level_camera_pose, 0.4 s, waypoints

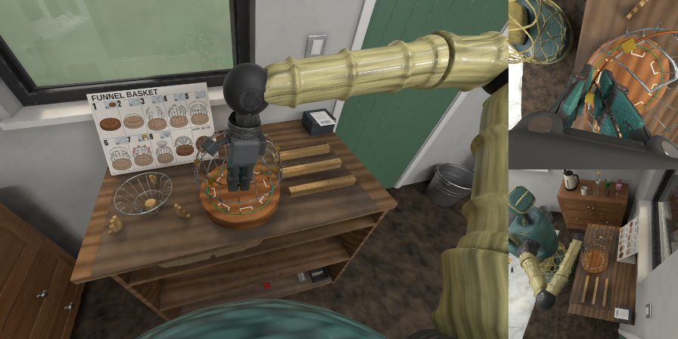R -40 394 361, -13 99 -2, -20 0 98, 14. Base. Head -9 44. Camera 1459, 0 70 71, 100 0 0
R490598340487599498480500598014 B500500500 E500500

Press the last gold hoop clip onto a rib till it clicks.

R490599340487599498480500598029
